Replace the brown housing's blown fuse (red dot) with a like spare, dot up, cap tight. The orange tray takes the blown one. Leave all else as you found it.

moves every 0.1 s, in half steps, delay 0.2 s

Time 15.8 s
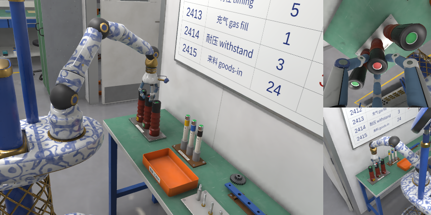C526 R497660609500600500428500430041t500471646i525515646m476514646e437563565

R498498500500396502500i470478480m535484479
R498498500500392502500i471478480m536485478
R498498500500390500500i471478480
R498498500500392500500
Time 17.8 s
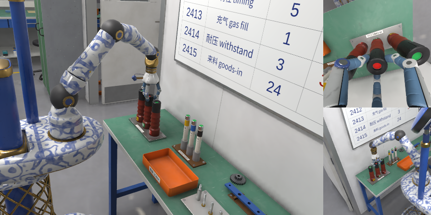C526 R497660609500600500520500598039t500472646i524514646m476513646e455561548

R498498502500392502500
R498498502500394500500
R498498502500394500500
R498498500500394500500
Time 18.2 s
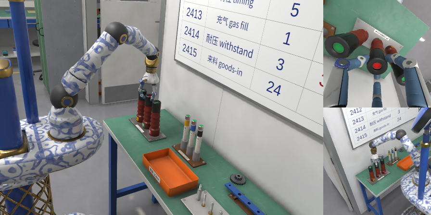C526 R497659609500600500443500582039t500472646i524514646m477513646e459563545

R498498500500394500500
R498498500500394500500
R498498500500392500500
R498498500500392500500t500521491i474484486m526487486
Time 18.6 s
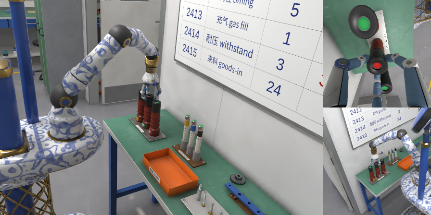C526 R497659609500600500404500526039t500472646i524514646m477513646e464565541

R498496502500394500500t500507498i490494497m509495497e527520482
R498498502500402500500t500499500i500500501m499500500
R498498500500438500500t500499500i500500499
R498498500500478500500t500498500i501500500m499500500
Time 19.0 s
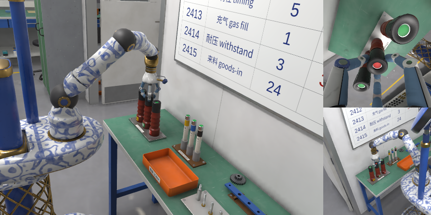C526 R497659609500600500420500440040t500472646i525514646m477514646e469568538

Rt500498500i501500499m499501500
R500500500t500496500i503501500m495503500
R500500500500500500500t500495500i503501499
Rt500497500i503502500m495503500
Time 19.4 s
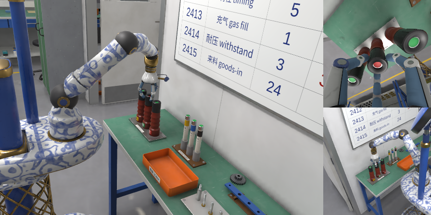C526 R497659609500600500439500421045t500469646i528516647m475514646e470569536

R500500500500508500500i502501500
R502500500500544500500
R502500500500584500500
R500500500500604500500
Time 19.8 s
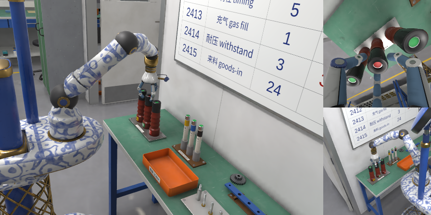C526 R497659609500600500438500422054t500465646i531517646m470518646e470569536

R500498498500606500500
R500498498500606498500
R500500500500608498500
R500500500500606500500
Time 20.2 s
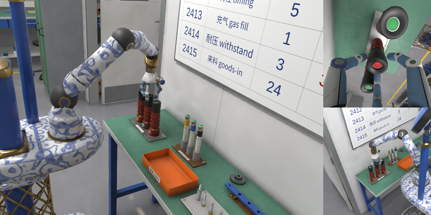C526 R497659609500600500402500481055t500465646i531517646m469518646e466566539

R500498500500606500500
R500500500500606500500
R500500500500606500500
R500498500500606498500
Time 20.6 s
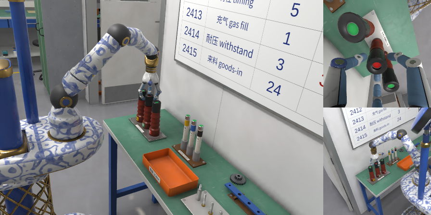C526 R497659609500600500418500558055t500465646i531517646m469518646e461564543

R500500498500606498500
R500500498500606500500
R500500500500606500500
R500500500500606500500
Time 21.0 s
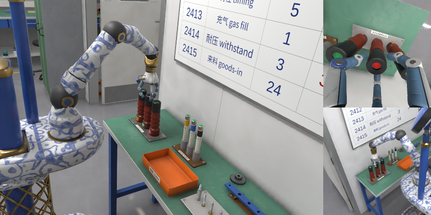C526 R497659609500600500484500599055t500465646i531517646m469518646e456562547

R500500500500606500500
R500498500500608498500
R500498500500608498500
R500500498500606500500
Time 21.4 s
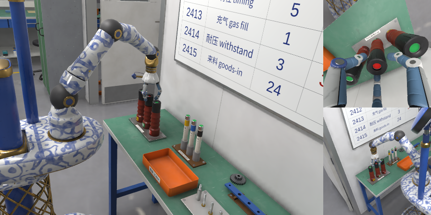C526 R497659609500600500560500580055t500465646i531517646m469518646e452561550

R500500498500606500500
R500500500500606498500
R500498500500606498500
R500498500500606500500
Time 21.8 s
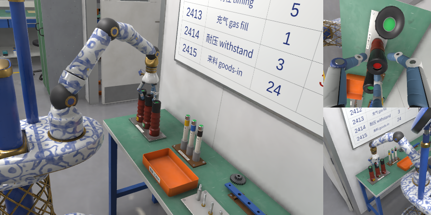C526 R497659609500600500599500512055t500465646i531517646m469518646e448561554

R500500500500606500500
R500500500500606498500
R500500498500606498500
R500500498500606500500
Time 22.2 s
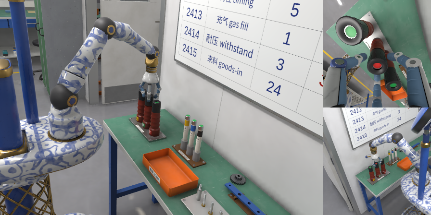C526 R497659609500600500583500445055t500465646i531517646m469518646e444561558

R500500500500606500500
R500500500500606498500
R500500500500606498500t500502500i498499500m502499500
R500500500500608500500t500504500i496498500m504498500e487504513
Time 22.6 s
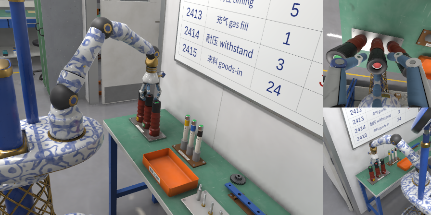C526 R497659609500600500509500400055t500465646i531517646m469518646e440562561

R500498500500600500500
R500498498498562500500t500504500i496498500m504498500
Rt500504500i496498500m504498500
R500502500500502500500t500501500i496498500m504498500
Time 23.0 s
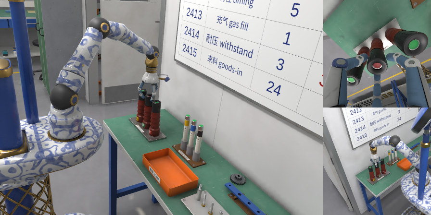C526 R497659609500600500436500423048t500468646i528516646m472516646e437562564

Rt500499500i501500500m504498500
R500500500t500505499i494496498m505496498
R500500500500492500500t500517494i480489491m518489491
R502500500500456500500t500527488i468482482m529482482
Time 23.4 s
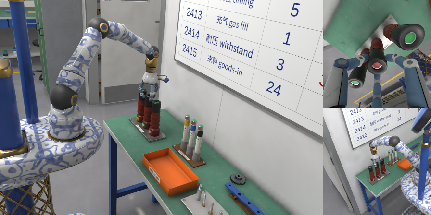C526 R497659609500600500429500430044t500469646i526515647m475515647e437563565

R500500500500416500500t500529486i466480478m533481479
R500498500500398500500m533482479
R500498500500394500500t500527487i468479479
R500498500500392502500
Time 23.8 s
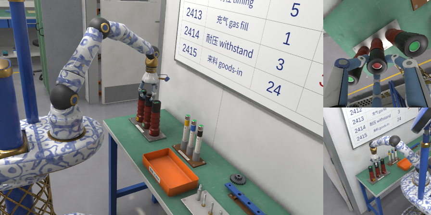C526 R497659609500600500455500411039t500472646i523515646m476513646e438562563

R500498500500392502500
R500498500500394502500
R500498500502394500500
R500498500502392500500
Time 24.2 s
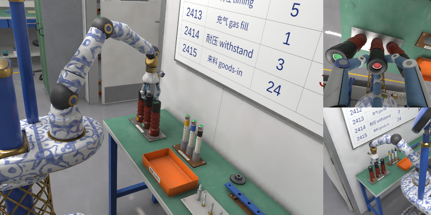C526 R497659609500600499523500403039t500472646i523515646m476513646e442561560

R500498500500394502500
R500498502498394502500
R498498502500394500500
R498498502500392502500i469478479m534483479
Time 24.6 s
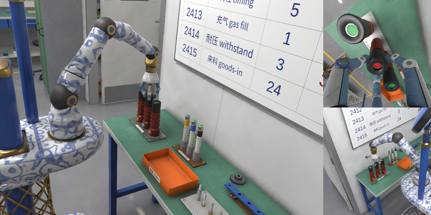C526 R497659609500600500591500458039t500472646i523515646m476513646e446560556

R498498500500392502500
R498498502500394502500
R498498502500394500500
R498498502500394502500
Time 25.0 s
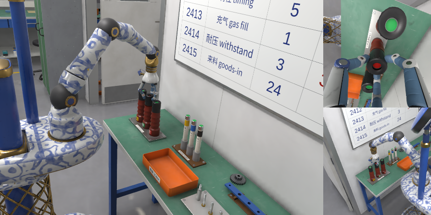C526 R497659609500600500593500536039t500472646i523515646m476514646e449560552

R498498502500394502500
R498498502500394500500
R498498500500392500500
R498498500498392502500
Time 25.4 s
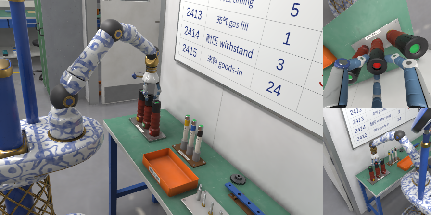C526 R497659609500600500548500588039t500472646i523514646m476513646e453561549

R498498502498394502500
R498498502500394500500
R498498500500394500500
R498498500500394500500
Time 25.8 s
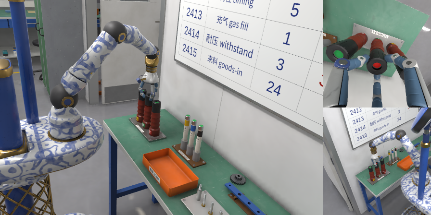C526 R497659609500600500470500595039t500472646i524514646m476513646e458562546

R498498500500392500500
R498498500500392500500
R498498500498394500500e527516482
R500498500498394500500
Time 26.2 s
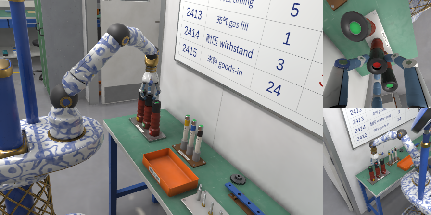C526 R497658609500600500407500535039t500472646i524514646m477514646e462564542

R500498500500394502500t500521491i475483486m526487486
R500498500500394502500t500507498i491494497m509495497
R500498502500400500500t500499500i499500500m499500500
R500498502500438500500t500498500i501500500m499500500
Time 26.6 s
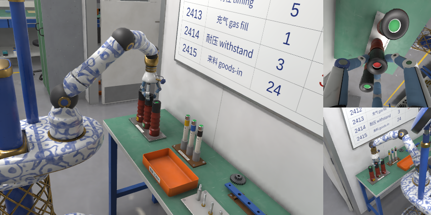C526 R497658608500600500406500467039t500472646i524514646m477514646e467567538

R500500500500478500500t500498500i501500500m499500500
Rt500498500m499500500
Rt500496500i503501499m496502500
Ri504501499m494503500
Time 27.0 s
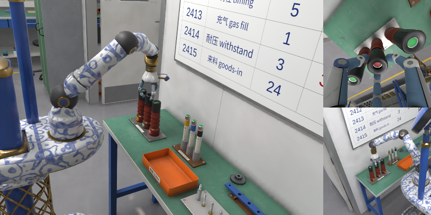C526 R497658609500600500439500421045t500470646i527516647m475515646e470569536

Rt500497500i504502500
R500500500500508500500i502501500m497501500
R500500500500544500500
R498500500500584500500
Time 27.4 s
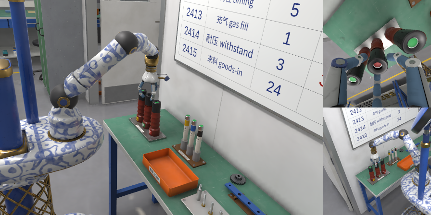C526 R497658609500600500439500421053t500466646i530517646m470517646e470569536

R498498500500604500500t500499500
R500498500500606498500
R502500500500606498500
R500500500502606500500
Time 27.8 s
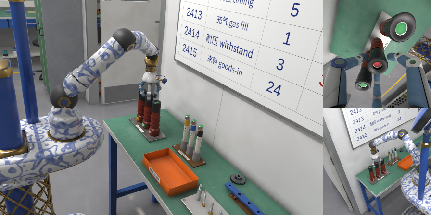C526 R497658609500600500408500462054t500465646i531517646m469517646e467567539

R500500498500606500500
R500498498500606500500
R500498500500606500500
R500500500500606498500
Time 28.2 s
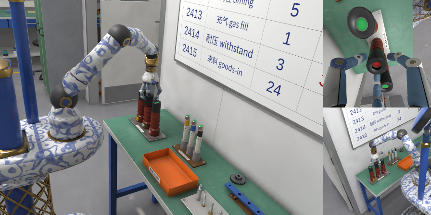C526 R497658609500600500408500540055t500464646i531517646m469517646e462564542

R500500500500606498500
R500500500500608500500
R500498500500608500500
R500498500500606500500
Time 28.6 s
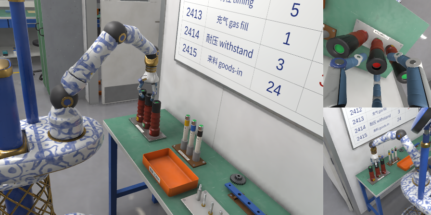C526 R497658609500600500465500594055t500464646i531517646m469517646e457562546

R500500500500606500500
R500500498500606500500
R500500498500606498500
R500500500500606498500
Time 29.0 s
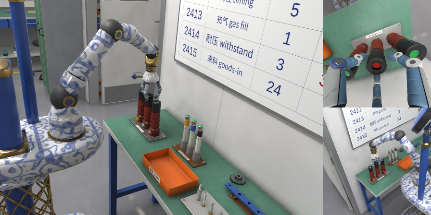C526 R497658609500600500543500590055t500464646i531517646m469517646e453561549

R500500500500606500500
R500498500500606500500
R500498500500606500500
R500500500500606498500
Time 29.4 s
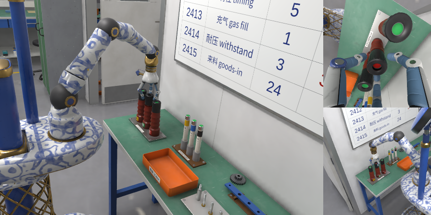C526 R497658609500600500595500532055t500464646i531517646m469517646e449560553

R502500498500606498500
R500500498500608500500
R500500500500608500500
R500500500500606498500
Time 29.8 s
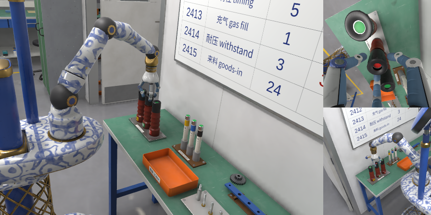C526 R497658609500600500589500454055t500464646i531517646m469517646e445560556

R500498500500606498500
R500498500500606500500
R500500500500606500500e489504513
R500502498500606500500t500502500i498499500m502499500
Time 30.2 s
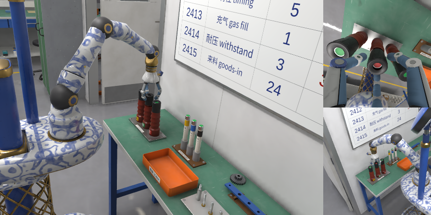C526 R497658609500600500528500404055t500464646i531517646m469517646e441561560

R500500498500606498500t500504500i496498500m504498500
R500500500498598500500
R498500500498562500500t500504500i496498500m504498500
R500500500500522500500t500504500i497498500m504498500
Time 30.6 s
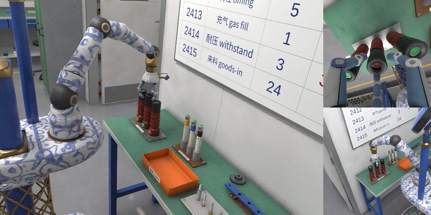C526 R497658609500600500451500413052t500466646i529517646m470517646e438562563

Rt500504500i496498500m504498500
Rt500499500i501501500m504498500
R500500500500492500500t500509497i487493495m512493495
R500498500500456500500t500520492i474486487m525486487
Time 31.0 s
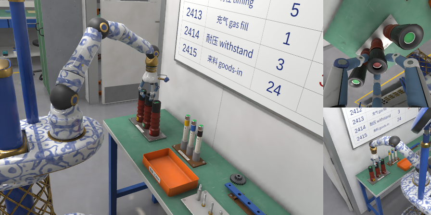C526 R497658609500600500429500430044t500470646i527515646m474515647e437563565

R500498500500416500500t500529486i465480478m534481478
R500498500500396500500i467480479
R500496500500394500500t500526487
R500496500500394502500
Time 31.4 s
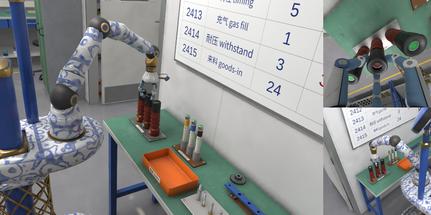C526 R497658609500600500455500411040t500472646i524515646m475513646e438562563

R500496500500394502500i468479479
R500496500502392500500i469479479m534483478
R500496500502392500500
R500496500500394502500
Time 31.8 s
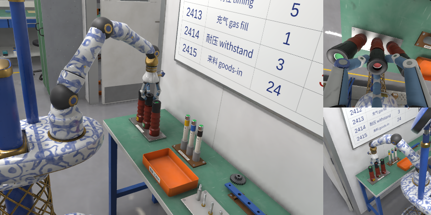C526 R497658609500600499532499405040t500472645i524515646m475513646e442561560

R500496500500394502500
R500496500500394502500
R500494500500394502500
R500494502500394502500
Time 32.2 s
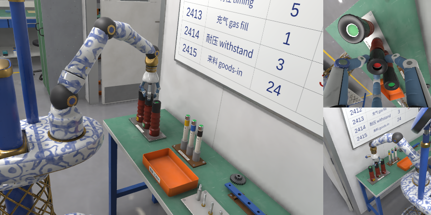C526 R497658609500600500586500449040t500472645i524515646m476513646e446560556

R498494502500392500500
R498494500500392500500i470478479m535484478
R498494500500394502500
R498494502500394502500
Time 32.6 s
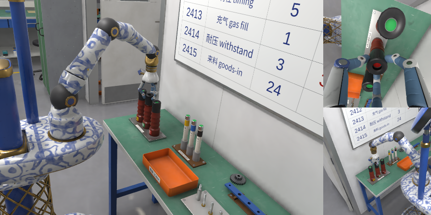C526 R497658609500600500593500536040t500472645i524515645m475513646e449560552

R498494502500394502500
R498494502500394502500
R498494502500392502500
R498494500500392500500
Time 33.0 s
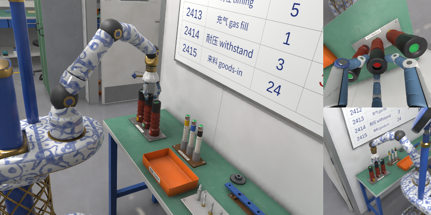C526 R497658609500600500539500592040t500472645i524514646m476513646e453561549

R498494500500394500500
R498492500498394500500
R498492500498394500500
R498492500500392500500
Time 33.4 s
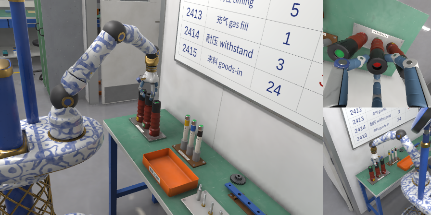C526 R497658609500600500461500592040t500472645i525514646m476513646e457562545

R498492500500392502500
R498492500500394500500
R498492500500394500500
R498492500500394500500i467479479m532483479
